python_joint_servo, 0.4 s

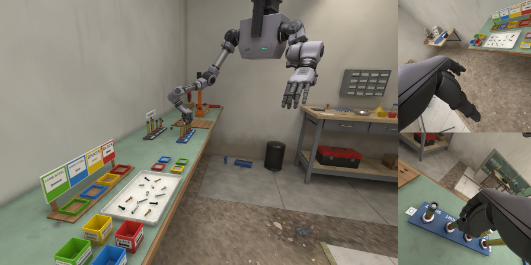R joints 21 17 55 46 -100 -126, 400 -346 92, 0 0 -100, -42 91 0, 11, tips 15 34 124, 22 60 125, 5 59 125, -11 40 61, -27 38 55. L joints 25 25 91 25 -79 1, 592 425 353, 0 0 -100, -100 0 0, 96, tips 15 12 123, 26 -105 124, 5 -106 125, -16 -106 122, -40 -102 103. Torso joints 717. Base. Camera 1387 642 464, -72 -63 -31, -66 75 2
right.servo_j([0.361, 0.298, 0.967, 0.810, -1.738, -2.194])
right.gripper.move(0.011)
right.move_thumb(0.015, 0.034, 0.124)
right.move_index(0.022, 0.060, 0.125)
right.move_middle(0.005, 0.059, 0.125)
right.move_ring(-0.011, 0.040, 0.061)
right.move_little(-0.027, 0.038, 0.055)
left.servo_j([0.428, 0.434, 1.595, 0.432, -1.375, 0.010])
left.gripper.move(0.096)
left.move_thumb(0.015, 0.012, 0.123)
left.move_index(0.026, -0.105, 0.124)
left.move_middle(0.005, -0.106, 0.125)
left.move_ring(-0.016, -0.106, 0.122)
left.move_little(-0.040, -0.102, 0.103)
torso.move(0.717)
base.move(0.000, 0.000, 0.000)

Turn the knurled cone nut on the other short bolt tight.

right.servo_j([0.124, 0.400, 1.266, 1.053, -1.411, -1.621])
right.gripper.move(0.000)
right.move_thumb(0.017, 0.049, 0.119)
right.move_index(0.021, 0.050, 0.122)
right.move_middle(0.005, 0.052, 0.122)
right.move_ring(-0.011, 0.042, 0.056)
right.move_little(-0.027, 0.039, 0.052)
left.servo_j([0.428, 0.434, 1.596, 0.432, -1.375, 0.011])
